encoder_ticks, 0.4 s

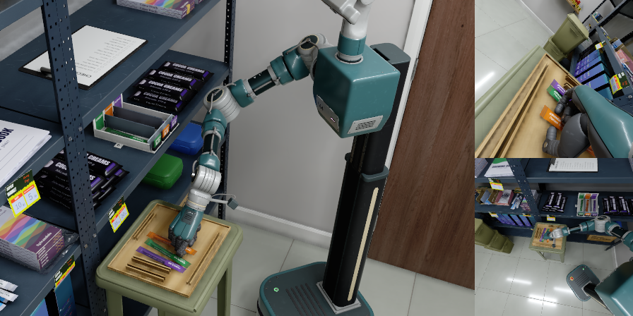R joints 57 16 -83 80 35 -48 30, 578 107 220, 9 -4 -100, 74 68 4, 13, tips 17 27 106, 17 67 108, 6 44 74, -10 40 66, -21 39 60. Torso joints 773. Base. Camera 971 1301 1536, -33 -72 -61, -93 38 5
2693,2232,1099,2955,2447,1502,2395,13,17,27,106,17,67,108,6,44,74,-10,40,66,-21,39,60,773,0,0,2048

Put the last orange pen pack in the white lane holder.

2693,2229,1098,2948,2449,1504,2392,8,17,32,106,17,62,108,6,44,75,-10,40,66,-21,39,60,772,0,0,2048
